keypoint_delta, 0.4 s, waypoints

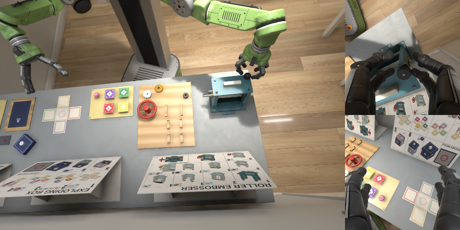R -582 652 398, 36 62 -70, -87 -5 -49, 126, tips 18 -74 147, 18 74 147, -18 74 147, -18 -74 147. L 229 743 447, 0 100 0, 88 1 -47, 31, tips 18 23 146, 18 -24 146, -18 -23 147, -18 25 147. Base. Camera 918, -11 94 34, 99 12 0

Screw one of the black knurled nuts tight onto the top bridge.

R500500500501500500501500500r500500500 L502496498497500501505500497t500501500i500501500m500500500r500499500 B500500500
